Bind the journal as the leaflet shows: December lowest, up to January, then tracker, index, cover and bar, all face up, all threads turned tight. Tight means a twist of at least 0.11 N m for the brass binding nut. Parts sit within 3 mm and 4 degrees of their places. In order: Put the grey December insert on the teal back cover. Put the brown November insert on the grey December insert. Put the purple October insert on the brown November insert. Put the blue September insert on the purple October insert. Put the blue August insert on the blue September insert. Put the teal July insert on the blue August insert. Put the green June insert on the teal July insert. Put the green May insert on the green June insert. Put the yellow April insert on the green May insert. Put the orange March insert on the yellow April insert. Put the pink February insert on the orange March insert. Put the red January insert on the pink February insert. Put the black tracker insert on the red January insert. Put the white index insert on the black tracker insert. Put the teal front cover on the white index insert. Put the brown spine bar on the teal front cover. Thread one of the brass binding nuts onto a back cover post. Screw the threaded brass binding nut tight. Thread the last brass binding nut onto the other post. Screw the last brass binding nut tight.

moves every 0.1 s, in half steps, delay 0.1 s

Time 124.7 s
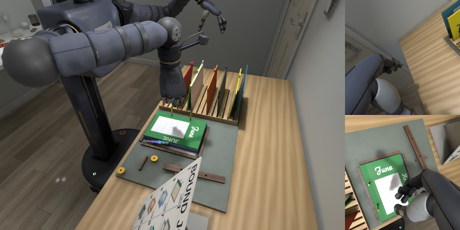C541 R498597389486585550526552419007t515536625i523558625m507558625r491541565l479539560e431541337 L545582510500600500404500529096t515512623i521394624m504394625r488393622l472396602e489579575

R521476547483470491500
R521478547483470491500
R519478548482472489500
R519476548482470489500
R519476548484470489500
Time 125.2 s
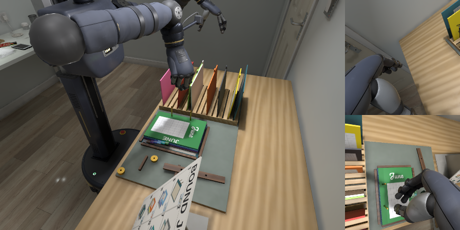C541 R503591401483594530552535422007t515536625i523558625m507558625r491541565l479539560e442534346 L545582510500600500404500529096t515512623i521394624m504394625r488393622l472396602e490579575

R519478548484470489500e531472537
R520484550484470489500e530472540
R522494556486470488500
R525506559488470487500
R527514565490468487500
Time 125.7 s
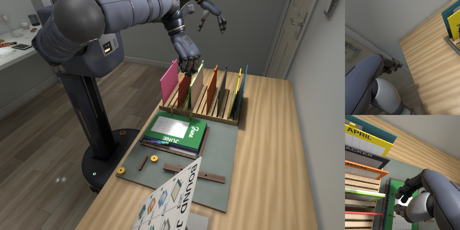C541 R509587414487598511575517437007t515536625i523558625m507558625r491541565l479539560e451527356 L545582510500600500404500529096t515512623i521394624m504394625r488393622l472396602e489579575

R528520567492468486500
R529522568494468485500
R528524567495470486500e534504542
R524524557494476489500
R518524547496482491500
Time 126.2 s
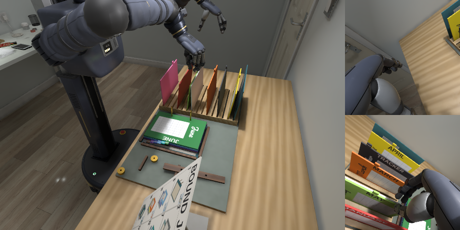C541 R517593432497600501592503460007t515536625i523558625m507558625r491541565l479539560e461528367 L545582510500600500404500529096t515512623i521394624m504394625r488393622l472396602e489578575

R511520532
R506514515
R502508506500500500500
hold
hold
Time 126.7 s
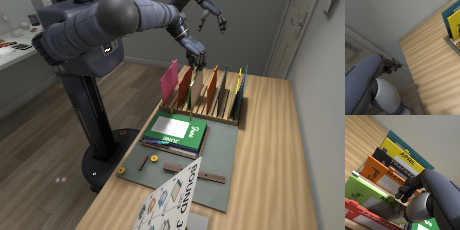C541 R520597438500600500594500466007t515536625i523558625m507558625r491541565l479539560e466530373 L545582510500600500404500529096t515512623i521394624m504394625r488393622l472396602e489578575

hold
R499498496502500506500
R498496491505500514500
R500496487510498523500
R501498484512498529500
R499506488510500523500
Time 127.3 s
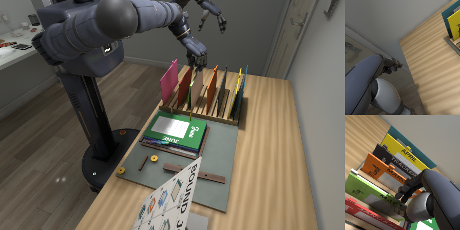C541 R519596436490599503594510466007t515536625i523558625m507558625r491541565l479539560e465531371 L545582510500600500404500529096t515512623i521394624m504394625r488393622l472396602e489578575

R500516493505500514500
R500520497503500508500
R503518498e502504503
R508512497
R514504495
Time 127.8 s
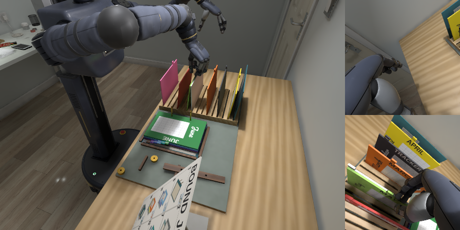C541 R519600435477597509591524467007t515536625i523558625m507558625r491541565l479539560e465535369 L545582510500600500404500529096t515512623i521394624m504394625r488393622l472396602e489578575

R518502494
R520502493i501502501
R515496494
R512488496499500498500
R504478502496500495500
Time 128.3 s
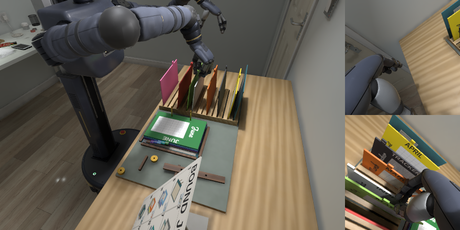C541 R523600433477597509591524468007t515536625i524557625m507558625r491541565l479539560e466536370 L545582510500600500404500529096t515512623i521394624m504394625r488393622l472396602e489579575

R497474510496500491500
R490484520493500480500
R483496528491500472500
R485502526491500472500i500499500
R490502520493500480500
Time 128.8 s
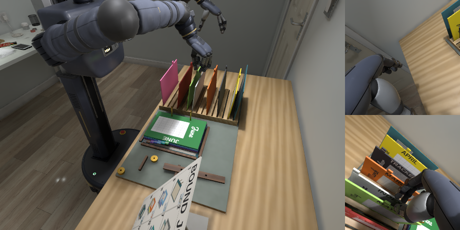C541 R523596436488599504593513467007t515535625i524558626m507558625r491541565l479539560e466532372 L545582510500600500404500529096t515512623i521394624m504394625r488393622l472396602e490579575

R493502510497500490500
R497502502
R500500497500500500500
hold
R500500500
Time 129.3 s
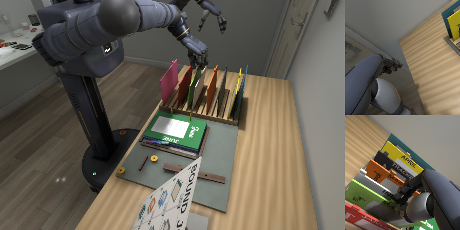C541 R522596439501600500594499466007t515535625i524558626m507558625r491541565l479539560e466530374 L545582510500600500404500529096t515512623i521394624m504394625r488393622l472396602e490579575

R498508501e501496504
R498516501498500501500
R500518500
R500518500
R500516500
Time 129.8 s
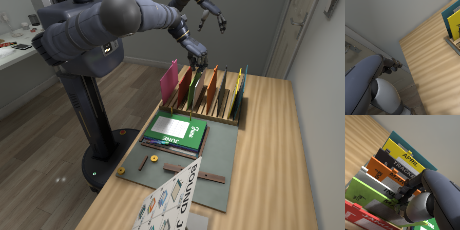C541 R521599439500600499594500466007t515535625i524558626m507558625r491541565l479539560e467531375 L545582510500600500404500529096t515512623i521394624m504394625r488393622l472396602e489578575

R498514501
R488508504
R479504506
R484504505
R494508502
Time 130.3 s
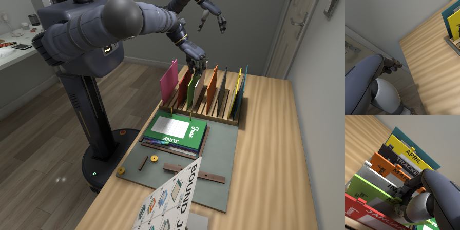C541 R519602440500600500594500466007t515535625i524558626m507558625r491541565l479539560e467532375 L545582510500600500404500529096t515512623i521394624m504394625r488393622l472396602e489578575

R500512500
R500512500
hold
R498502501
hold
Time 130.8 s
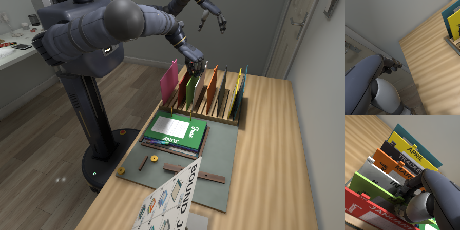C541 R519605440500600499594500466007t515535625i524558626m507558625r491541565l479539560e468533375 L545582510500600500404500529096t515512623i521394624m504394625r488393622l472396602e489578575

hold
Rt500505500i500494500m500496500
Rt500506500m500495500
Rt500506500i499494499m500495500
Rt501507498i499494498m499498499
Rt502521491i497489495m499492495r499500498l500500498
Rt504533483i495483492m498486491r499500497
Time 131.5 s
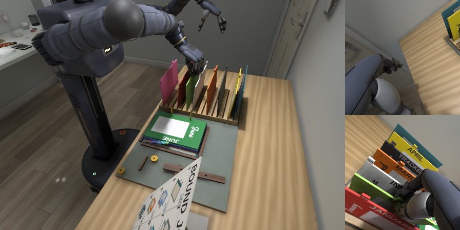C541 R519605440500600499594500466001t515538625i524553626m507554626r491541565l479539560e468533376 L545582510500600500404500529096t515512623i521394624m504394625r488393622l472396602e489578575

Rt505536480i494481491m499485491l501500497
Ri496480491m499484491r500500497
Rr500500497l501501497
hold
Rm498485491r500501497l500500498
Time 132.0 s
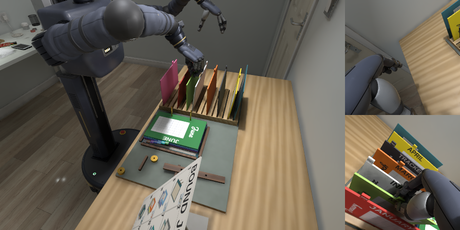C541 R519605440500600500594500466000t516540624i526553626m507553625r490540561l479539556e468533376 L545582510500600500404500529096t515512623i521394624m504394625r488393622l472396602e489578575

Rl502498502
hold
Rr500500499l502498503
Rl502498503
Rt504535481
Rl502498503
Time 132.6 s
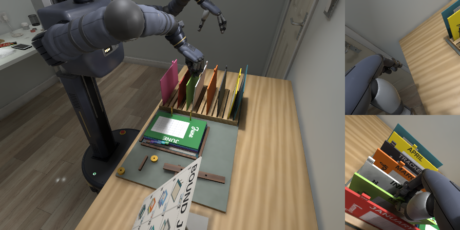C541 R519605440500600499594500466000t515540624i526553626m505553624r490541559l481537557e468533376 L545582510500600500404500529096t515512623i521394624m504394625r488393622l472396602e489578575

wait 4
R499492498
R499480498
R500462500
R500444500e485470496
R500422500e479458499
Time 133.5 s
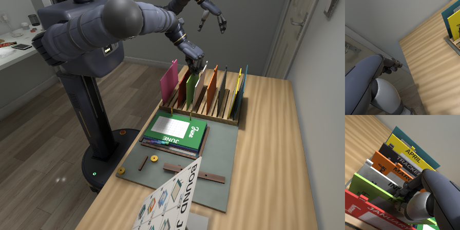C541 R519601440500600499594500466000t515540624i526553626m505553624r490541559l481535560e467531375 L545582510500600500404500529096t515512623i521394624m504394625r488393622l472396602e489578575

R500406500e474454499
R500394500e473454501
R500390500e474456502
R500390500e475458507
R499396498501502502500e476462508
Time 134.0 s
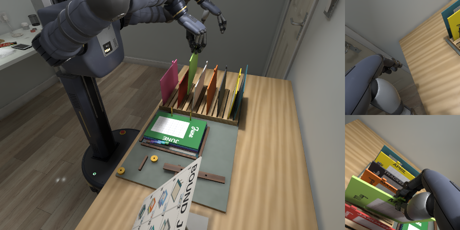C541 R519575440500600500594500466000t515540624i525552626m505554625r490541559l481535560e461520375 L545582510500600500404500529096t515512623i521394624m504394625r488393622l472396602e489578575

R496414488502506506500
R491436474504510509500
R487468457505518514500
R484492442508524517500
R482508436510528520500
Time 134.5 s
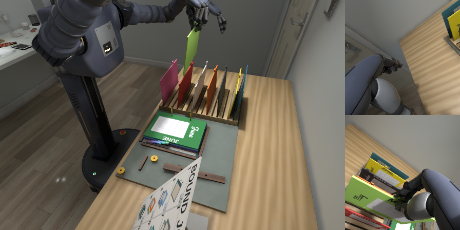C541 R517556435494600503591507459000t514540624i525552626m505554625r490541559l481535560e455513374 L545582510500600500404500529096t515512623i521394624m504394625r488393622l472396602e490579575

R482512433511530522500
R481516432513530520500e480514460
R479518433515528519500e476514455
R478518434513528518500
R478518434515528516500
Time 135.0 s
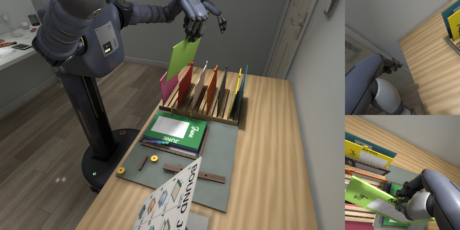C541 R511559418478596518574528439000t514540624i525552626m505554625r490541559l481535560e450517363 L545582510500600500404500529096t515512623i521394624m504394625r488393622l472396602e489579575

R479520433516528518500
R479520433518528517500
R478518431518528514500
R476516433518528514500
R475516434520528513500e460524460
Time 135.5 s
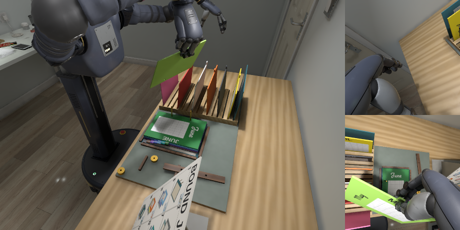C541 R505564401473588540551548428000t514540624i525552626m505554625r490541559l481535560e443525351 L545582510500600500404500529096t515512623i521394624m504394625r488393622l472396602e489578575

R476518435518528511500
R478522434520528510500
R476532433522528509500
R475544431522528509500
R474550432523528507500
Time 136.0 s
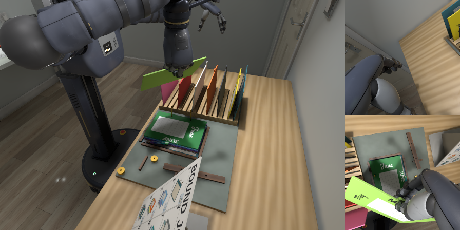C541 R499569384478575562526566429000t515540624i525552626m505554625r490541559l481535560e430534339 L545582510500600500404500529096t515512623i521394624m504394625r488393622l472396602e489578575

R475550434522528506500
R474548437521528504500
R475544441522528503500
R477542447524528502500e441534482
R484540462523528500500e448528487
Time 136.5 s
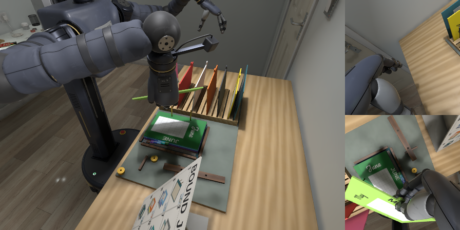C541 R492582367493559580505581441000t514540624i525552626m505554625r490541559l481535560e415547331 L545582510500600500404500529096t515512623i521394624m504394625r488393622l472396602e489578575

R490540480522528499500e456524491
R494542492523528497500
R496544498523530497500
R494548499524528495500
R494550499525526493500
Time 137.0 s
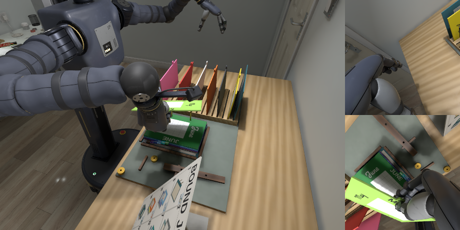C541 R491592362515542590493591458000t514540624i525552626m505554625r490541559l481535560e403554329 L545582510500600500404500529096t515512623i521394624m504394625r488393622l472396602e490579575

R494554499525518493500
R497556500525512493500
R500548500522506493500
R499534498515502494500
R499516498
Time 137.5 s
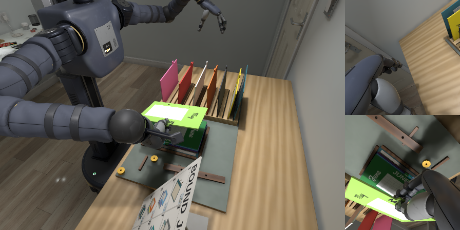C541 R490606362533518593494598483000t514540624i525552626m505554625r490541559l481535560e396561328 L545582510500600500404500529096t515512623i521394624m504394625r488393622l472396602e490579575

R500504500
R500500503500500500500
hold
R500500500501500502500
R502504506504500505500
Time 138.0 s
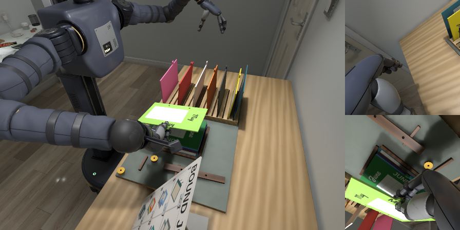C541 R490608362533515593495599486000t514540624i525552626m505554625r490541559l481535560e396561328 L545582510500600500404500529096t515512623i521394624m504394625r488393622l472396602e490579575

R504512515506500508500
R507518522507500510500
R509518526507500510500
R508518524505500506500
R505516519
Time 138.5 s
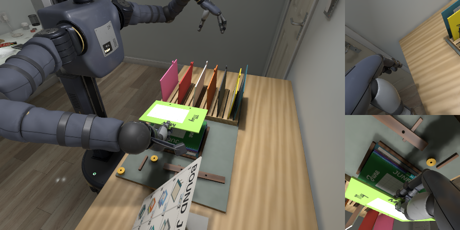C541 R492612366532512594488599491000t514540624i525552626m505554625r490541559l481535560e400562328 L545582510500600500404500529096t515512623i521394624m504394625r488393622l472396602e490579575

R502516513
R501516504502500499500
R500516500
R500516500
R501514502
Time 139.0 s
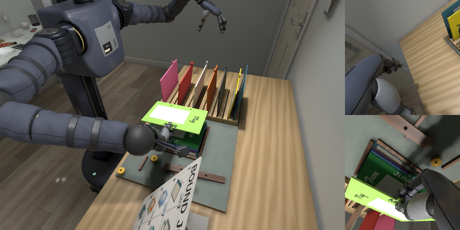C541 R493616369532511594488599492000t514540624i525552626m505554625r490541559l481535560e402563328 L545582510500600500404500529096t515512623i521394624m504394625r488393622l472396602e490579575

R501510502
hold
R498500501
hold
hold
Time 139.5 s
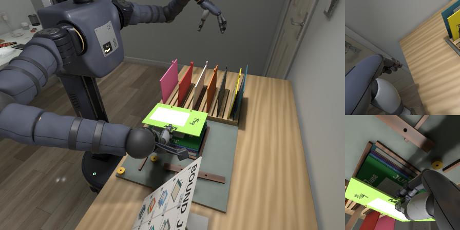C541 R493618369532511594488599493000t514540624i525552626m505554625r490541559l481535560e402564328 L545582510500600500404500529096t515512623i521394624m504394625r488393622l472396602e490579575

R500500503496500501500t503527487i495486494m500488493l500500501
R502502506492500499500t501510497i498495498m500496498
R503504508484500499500t500499500i500501500m500501500l501500500
R504506509477500500500t500498500i500503500m500502500l501500499e504486499
R503510510471498502500t501497500i500504500m500503500e504484499
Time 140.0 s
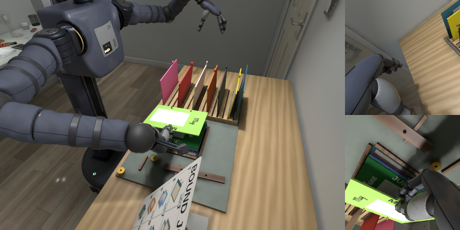C541 R493619369532517593488598486000t514539625i526552626m505555625r490541558l481535561e402563328 L545582509500600500404500529096t515512623i521394624m504394625r488393622l472396602e490579575

R503514508465498504500e508486501
R498518501464500505500i500502500e511488502
R498516494468500507500e511486502
R496514488475500507500m500499500
R494510485482500506500
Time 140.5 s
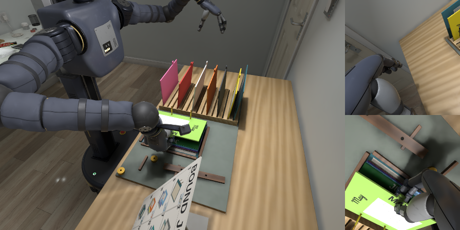C541 R493625369530547583484588456006t515536625i526557626m505558625r490541558l481534560e405559328 L545582510500600500404500529096t515512623i521394624m504394625r488393622l472396602e489578575

R493504480490500503500
R490502477
R491500474
R491496474
R494480479
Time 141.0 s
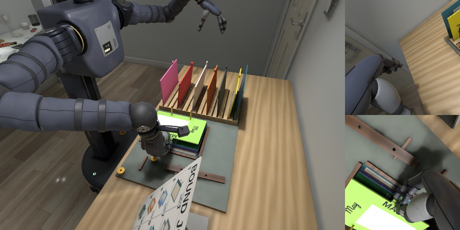C541 R491626363529553580482585450006t515536625i526557626m505557625r490541558l481534560e403559328 L545582510500600500404500529096t515512623i521394624m504394625r488393622l472396602e489578575

R495464486i499502500r500500502l500501500
R497460492i498502500m501501500r500499504l499503500
R496464495i498501500r500499504
R499478498r500500502l499503500
Rr500500502
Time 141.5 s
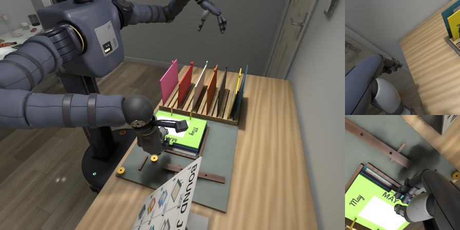C541 R489617360529553580482585450007t515536625i524558626m506558625r490540562l479537560e400558328 L545582510500600500404500529096t515512623i521394624m504394625r488393622l472396602e489578575

Rr500500502
Rl500501500
Rr500500502
R502496506497496502500r500500502
R505488514493490500500
R509478526487484500500
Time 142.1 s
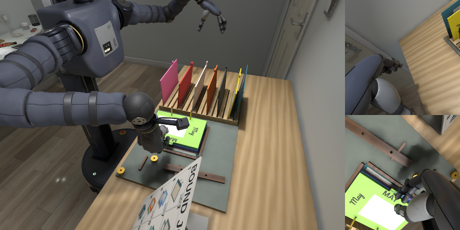C541 R490617361527554580483584449007t515536625i524558626m506558625r490540565l479539560e401558328 L545582510500600500404500529096t515512623i521394624m504394625r488393622l472396602e489578575

R511470537483478501500
R515466544480472503500e548470506
R516464548478470501500
R516464548478470501500
R514464548478472501500
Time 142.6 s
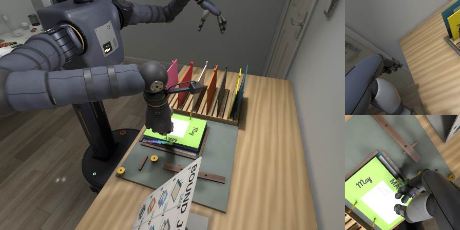C541 R493609372509568573496574432007t515536625i524558626m506558625r490540566l479539560e411552330 L545582510500600500404500529096t515512623i521394624m504394625r488393622l472396602e489579575

R515464546478472501500
R516464548478470501500
R519466548480470500500
R525468546482470499500e555462529
R536470541481470495500
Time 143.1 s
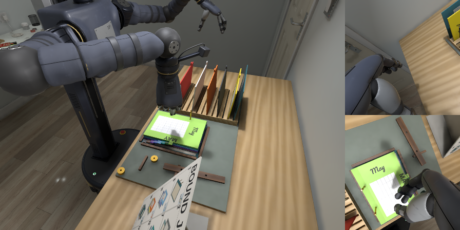C541 R496600384490581558516559421007t515536625i524558626m506558625r490540566l479539560e426544335 L545582510500600500404500529096t515512623i521394624m504394625r488393622l472396602e490579575

R546472538481472492500
R552476536481472492500
R557476535483470491500
R558476534484470489500
R558478534483470488500
